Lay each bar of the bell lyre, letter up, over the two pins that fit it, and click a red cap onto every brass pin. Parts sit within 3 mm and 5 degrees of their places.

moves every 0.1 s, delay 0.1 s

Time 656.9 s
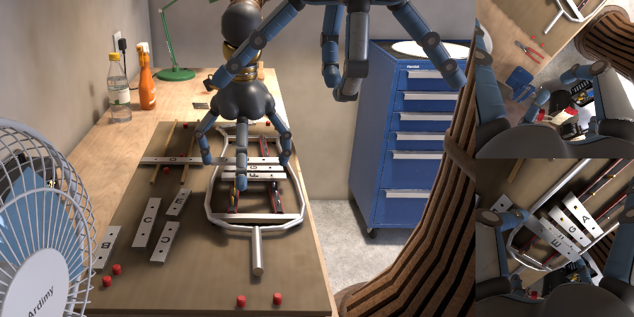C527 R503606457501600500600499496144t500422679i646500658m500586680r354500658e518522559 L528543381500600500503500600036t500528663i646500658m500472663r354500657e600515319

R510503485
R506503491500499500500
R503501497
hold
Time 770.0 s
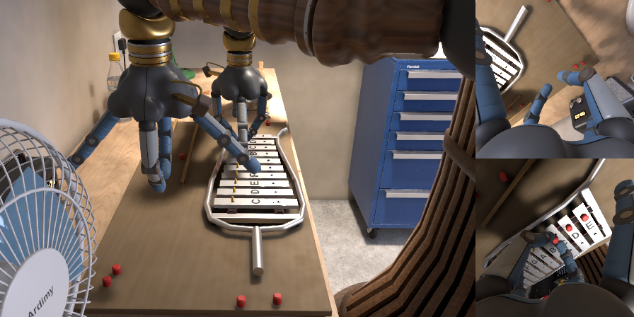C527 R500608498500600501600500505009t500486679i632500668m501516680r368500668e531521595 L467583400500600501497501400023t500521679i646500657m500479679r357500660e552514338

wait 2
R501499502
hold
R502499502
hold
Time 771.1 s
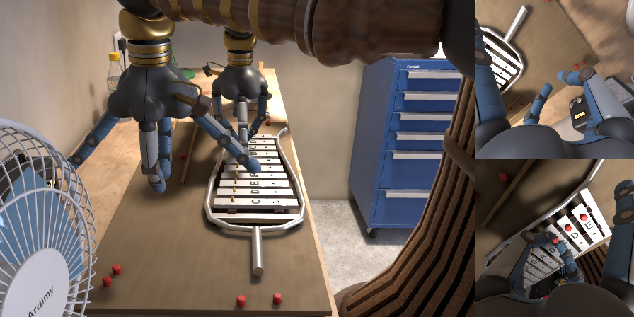C527 R500608498500600501600500505009t500486679i632500668m501516680r368500668e531521596 L467583400500600501497501400023t500521679i646500657m500479679r357500660e552514338

R502503501
R501504501
R501504501
R501504501
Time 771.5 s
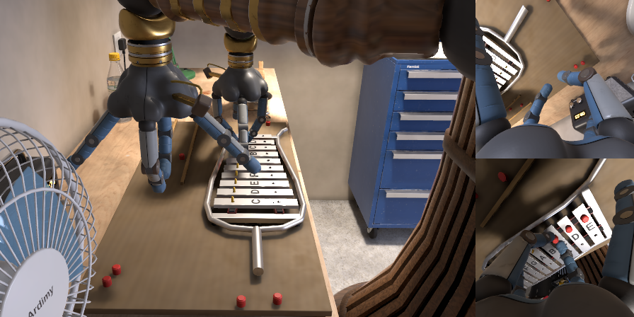C527 R500609498499600500600501505009t500486679i632500668m500516680r368500668e532522596 L467583400500600501497501400023t500521679i646500657m500479679r357500660e552514338

R501504501
R501503501
hold
hold
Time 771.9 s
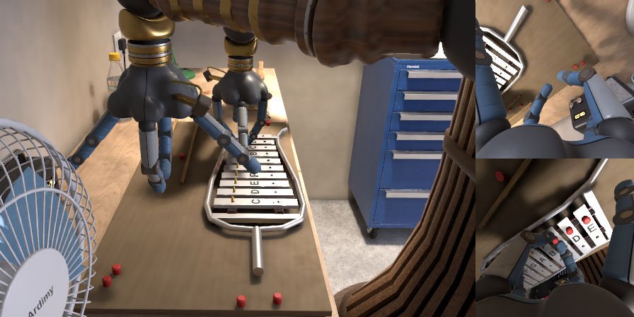C527 R500611498499600500600501505009t500487679i632500668m500516680r368500668e532522596 L467583400500600501497501400023t500521679i646500657m500479679r357500660e552514338

Rt500504498m501495497
Rt500501499m500498499
Rt500499500m500501500
Rt500498500m500501500
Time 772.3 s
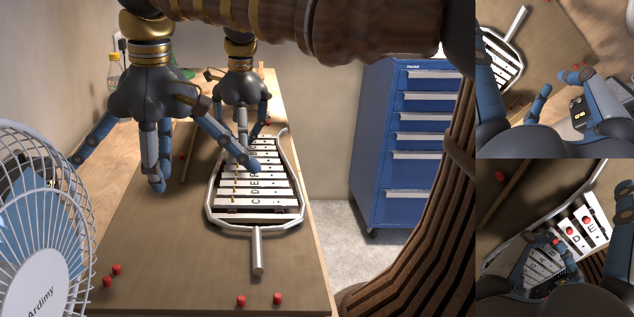C527 R500611498499600500600501505011t500486679i632500668m500516681r368500668e532522596 L467583400500600501497501400023t500521679i646500657m500479679r357500660e552514338

Rt500498500m500502500
Rt500498500m500502500
Rt500495500i502500498m500505500r498500498
Rt500495500i508500494m500504499r492500494
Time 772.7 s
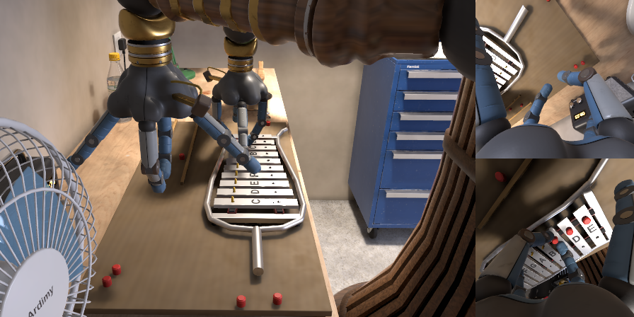C527 R500611498499600500600501505016t500483679i632500668m500519681r368500668e532522596 L467583400500600501497501400023t500521679i646500657m500479679r357500660e552514338

Ri510500493r489500492
Ri508500494m500501499r491500493
R501498501i506500495m500500499r494500495
R501494501
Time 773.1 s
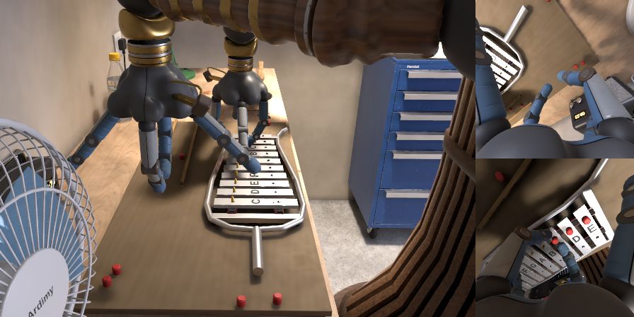C527 R500611498499600500600501505023t500479679i642500661m500522679r357500660e532522596 L467583400500600501497501400023t500521679i646500657m500479679r357500660e552514338

R501489502i503500498
R504486510500503500500r499500499
R508486521500507500500r499500499
R512490532500512500500
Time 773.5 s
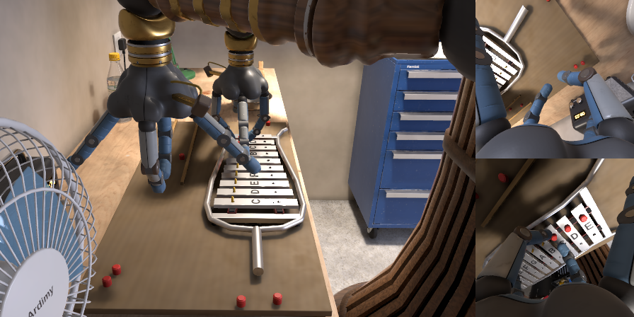C527 R501606501499600500600501502023t500479679i646500658m500521679r355500658e534520601 L467583400500600501497501400023t500521679i646500657m500479679r357500660e552514338

R515494540500515500500
R517496545500517499500
R518498546500517499500
R517500546501517499500
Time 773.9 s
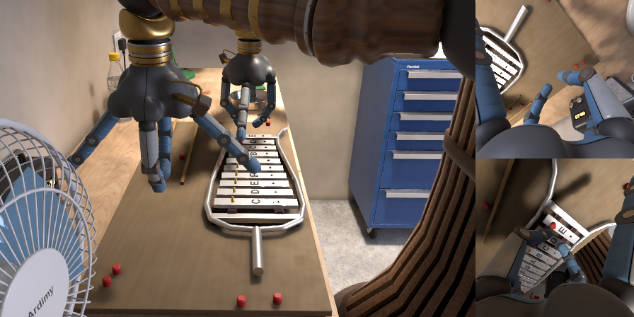C527 R507604518499600500598500479023t500479679i646500658m500521679r354500657e549521617 L467583400500600501497501400023t500521679i646500657m500479679r357500660e552514338

R517501547501518499500
R517501547501518500500
R518502545500517500500
R516504541500515500500
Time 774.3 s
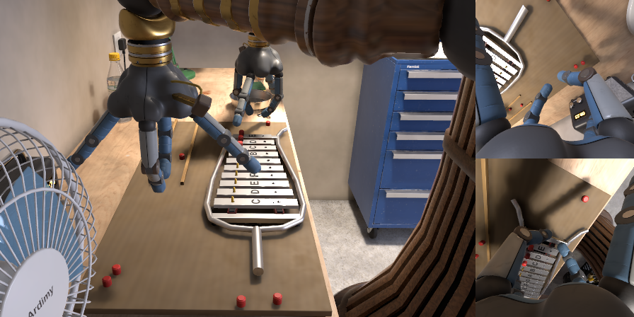C527 R515604538499600500589501454023t500479679i646500658m500521679r354500657e568521630 L467583400500600501497501400023t500521679i646500657m500479679r357500660e552514338

R514505537501514499500
R512506530501512499500
R509507523501509499500
R506507515500505500500
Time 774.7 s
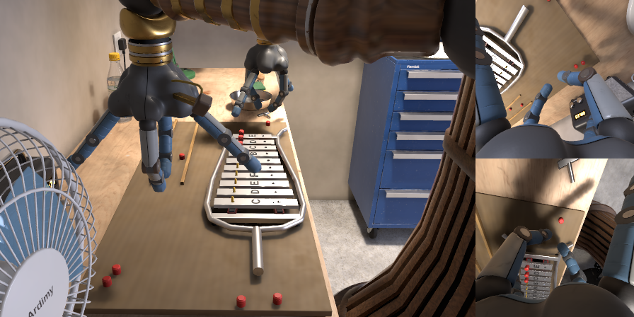C527 R521607553500600500577500437023t500479679i646500658m500521679r354500657e582521637 L467583400500600501497501400023t500521679i646500657m500479679r357500660e552514338

R504507508500503500500
R503504503
R501501501
hold
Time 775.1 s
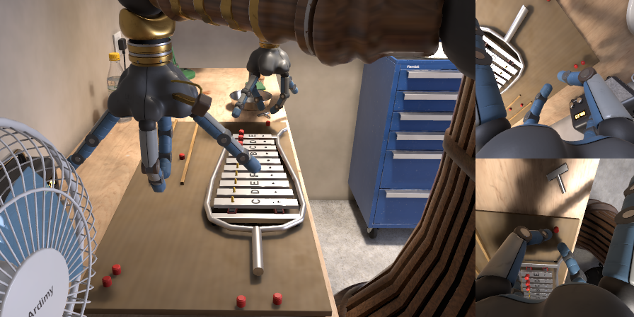C527 R522609556500600500575500434023t500479679i646500658m500521679r354500657e585522638 L467583400500600500497500400023t500521679i646500657m500479679r357500660e552514338

R501499500
hold
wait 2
R501499499
hold
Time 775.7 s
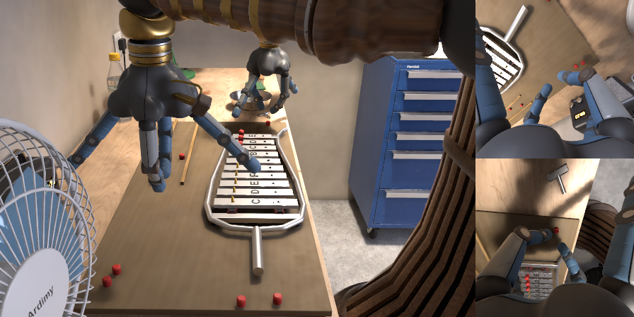C527 R522609556500600500575500434023t500479679i646500658m500521679r354500657e585522638 L467583400500600500497500400023t500521679i646500657m500479679r357500660e552514338

hold
hold
R502504501
R503508501
R503512501500501501500
